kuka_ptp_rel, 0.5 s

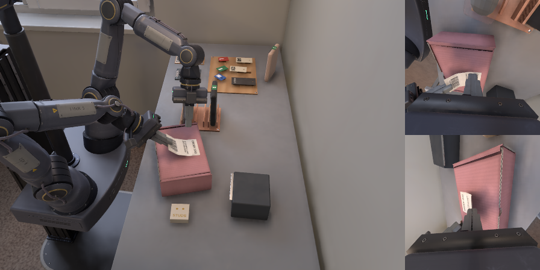R joints -33 3 14 129 -63 35 -22, 380 -23 119, 67 24 -71, -66 -24 -71, 0. L joints -15 16 2 96 5 66 -57, 430 70 126, 1 -44 -90, 95 28 -12, 0. Torso joints 340. Base. Camera 612 -760 876, -11 72 -69, 99 16 0

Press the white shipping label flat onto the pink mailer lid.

R: PTP_REL {A1 -0.10, A2 0.96, A3 -0.27, A4 2.50, A5 -5.02, A6 -1.41, A7 5.67}
L: PTP_REL {A1 -2.47, A2 6.65, A3 1.08, A4 -1.10, A5 -0.68, A6 -5.88, A7 3.21}
L: GRIP(0.4)
